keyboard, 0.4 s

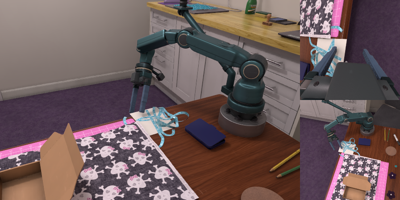R -39 472 780, -15 77 -62, -46 50 74, 80. Camera 1220, 1 48 88, 100 -2 0

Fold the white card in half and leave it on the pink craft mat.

> d8 r7 s11 k1 e4 l1 x22
